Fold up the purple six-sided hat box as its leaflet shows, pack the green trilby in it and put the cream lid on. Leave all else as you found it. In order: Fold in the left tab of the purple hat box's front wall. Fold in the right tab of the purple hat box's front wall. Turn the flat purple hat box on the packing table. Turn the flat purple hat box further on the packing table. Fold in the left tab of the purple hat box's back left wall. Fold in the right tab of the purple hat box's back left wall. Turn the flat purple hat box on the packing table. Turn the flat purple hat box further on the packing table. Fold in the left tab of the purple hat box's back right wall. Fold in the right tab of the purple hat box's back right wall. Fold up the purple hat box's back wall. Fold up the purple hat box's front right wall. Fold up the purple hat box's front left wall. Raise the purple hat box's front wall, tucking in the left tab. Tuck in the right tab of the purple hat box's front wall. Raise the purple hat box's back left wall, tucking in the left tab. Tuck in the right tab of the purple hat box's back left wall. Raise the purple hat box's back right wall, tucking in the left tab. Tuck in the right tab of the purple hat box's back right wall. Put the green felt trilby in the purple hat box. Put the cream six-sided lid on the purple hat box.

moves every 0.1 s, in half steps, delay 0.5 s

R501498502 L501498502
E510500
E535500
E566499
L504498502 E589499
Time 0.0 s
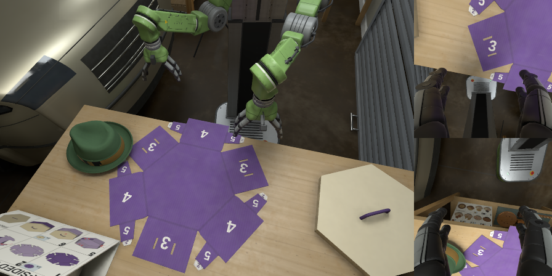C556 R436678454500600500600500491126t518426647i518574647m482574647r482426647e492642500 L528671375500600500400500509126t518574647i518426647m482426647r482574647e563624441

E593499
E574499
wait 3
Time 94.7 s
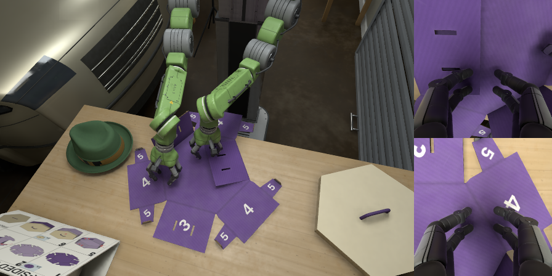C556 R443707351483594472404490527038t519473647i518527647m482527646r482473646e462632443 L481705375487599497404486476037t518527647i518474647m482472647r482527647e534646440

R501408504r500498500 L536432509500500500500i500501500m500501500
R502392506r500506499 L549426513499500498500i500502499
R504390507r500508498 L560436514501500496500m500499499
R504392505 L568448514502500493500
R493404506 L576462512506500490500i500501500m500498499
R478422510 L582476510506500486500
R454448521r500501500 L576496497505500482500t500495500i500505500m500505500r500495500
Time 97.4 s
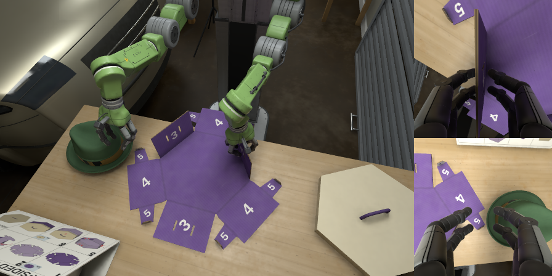C556 R409670367482594473404490527038t519473647i518527647m482527646r482473646e448627455 L516693370513599504404514476014t518514647i518484647m482485647r482516647e542640437

L492500529500478500500t500492496i500510495m500512494r500489495
L487500541500470500500t500478487i500528483m500531481r500472482
L484498546499464498500t500467477i500541468m500545465r500460467
L480498547500462500500t500465474i500543464m500548460r500458464
L475498544500460500500t500466475r500459465
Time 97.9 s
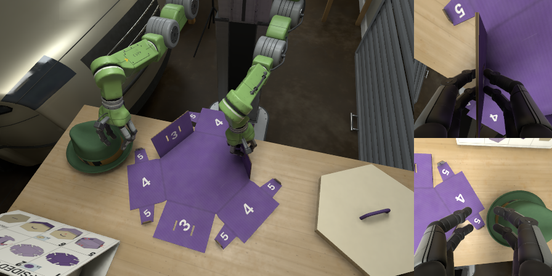C556 R409670367482595473404490527038t519473647i518527647m482527646r482473646e448627455 L516693370513599504404514475001t518507648i518491647m482491648r482508647e542640437

L473500543500460500500t500467476r500460466
L470498540500460500500i500541466m500547461r500461467e493500510
Re499496498 L467498537500460500500t501465475i500540468r500461468e491492511
Re499500498 L464496533500458500500i500538469e490490509
Re499504496 L462500534500458500500e490496507
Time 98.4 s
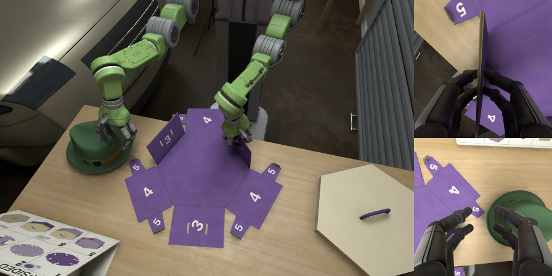C556 R409670367482595473404490527038t519473647i518527647m482527646r482473646e448627455 L512693380512599507415514450000t518506646i518494646m482492647r482504645e542643443

L461498532501460502500i500540467m500546462r500459466e487500504
Re499490498 L460498528501460502500e486498502
L459498522500460500500
L456498521500462500500
L455498519500462500500
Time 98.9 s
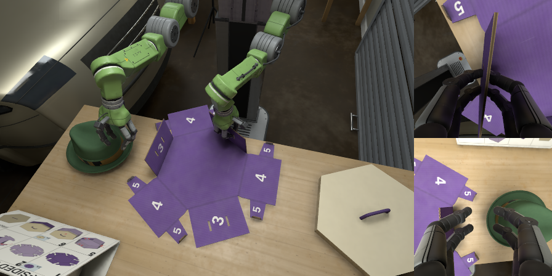C556 R409670367482594473404490527038t519473647i518527647m482527646r482473646e448627455 L503693391509599510437514423000t518507646i518495645m482492646r482504645e540643447

L454498515500462500500
L453498511500462500500
L452498507500462500500
L453496503499460502500
L454498501499460502500
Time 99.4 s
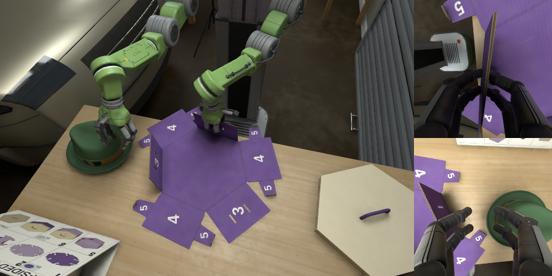C556 R410670367482595473404490527038t519473647i518527647m482527646r482473646e448626455 L491693397505599513468514406000t518506646i518495645m482492646r482504645e536644449

L455498496500462500500
L454498492500462500500
L454498490498462501500
L457498487498462501500
L458496483501460502500
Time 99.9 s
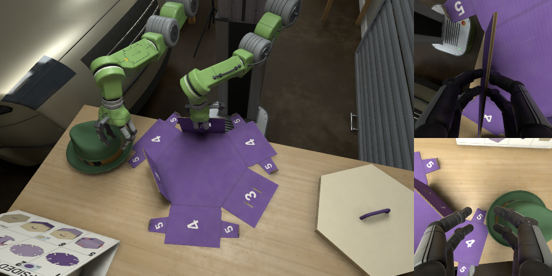C556 R409670367482594473404490527038t519473647i518527647m482527646r482473646e448626455 L478693400500599514503514401000t518506646i518495645m482492646r482504645e530644447

L459496480501460502500e473482477
L462498477498462501500
L463498473498462501500
L468494474499466502500
L477498479500472500500
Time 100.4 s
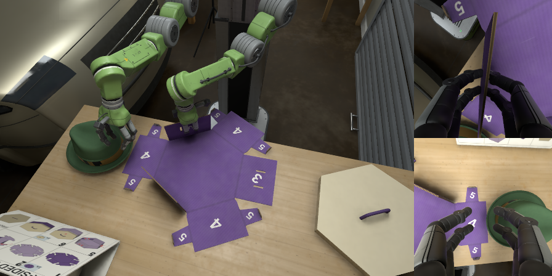C556 R409670367482594473404490527038t519473647i518527647m482527646r482473646e448626455 L465693397496599513537514408000t518506646i518495645m482492646r482504645e523641443

L490498488500482500500
L498496494t500465474r500460467
hold
hold
hold
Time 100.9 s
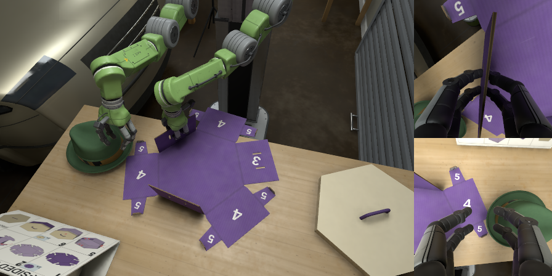C556 R409670367482594473404490527038t519473647i518527647m482527646r482473646e448627455 L453693390491599511566514426000t518506646i518495645m482492646r482504645e516634437

hold
hold
L505496503
L507496504
hold
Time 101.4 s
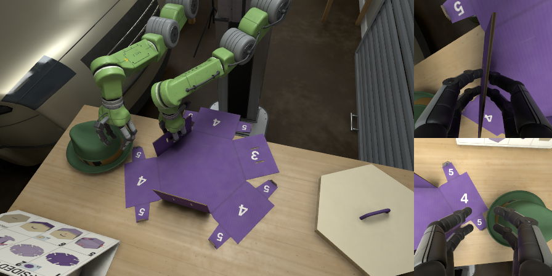C556 R409670367482595473404490527038t519473647i518527647m482527646r482473646e448627455 L452693388490599510571514431000t518506646i518495645m482492646r482504645e514631436

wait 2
Lt500472483i500533478m500538474r500467478
Lt500490495i500513494m500515493r500488494
Lt500501500i500500501m500500501r500500501
Lt500501500i500499500m500499500r500501500
Lt500501499i500499499m500499499r500501499
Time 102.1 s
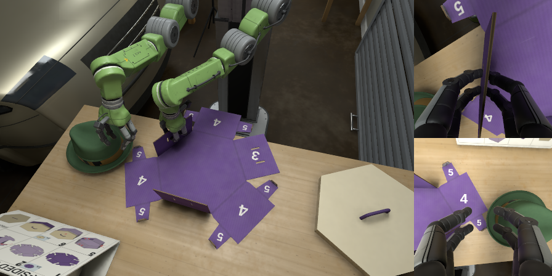C556 R409670367482595473404490527038t519473647i518527647m482527646r482473646e448627455 L452693388490599510571514431000t518506646i518495645m482492646r482504645e515632436

Lt500501499i500499499m500499499r500501499
Lt500505499i500495499m500495499r500506499
Lt500512500i500487500m500488500r500514500
Lt500510501m500490500
Li500492501m500494500
Lr500503501
